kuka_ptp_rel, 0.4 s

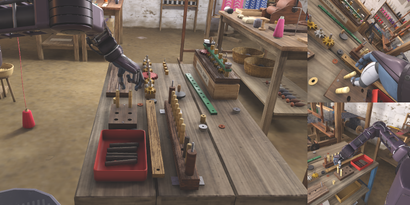R joints 108 42 -122 117 -126 72 -75, 511 -157 104, 0 0 -100, 94 -33 0, 30, tips 12 18 104, 20 61 105, 6 61 105, -9 34 55, -18 33 49. Torso joints 612. Base. Camera 218 -1013 482, 37 82 -43, 92 -39 5

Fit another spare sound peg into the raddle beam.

PTP_REL {A1 -2.33, A2 -0.44, A3 -0.53, A4 -0.62, A5 -2.49, A6 -0.63, A7 1.40}
GRIP(22.0)
SET_thumb({thumb_x -0.1, thumb_y 3.9, thumb_z 0.0})
SET_index({index_x -0.5, index_y -4.4, index_z 0.0})
SET_middle({middle_x 0.0, middle_y -5.8, middle_z 0.0})
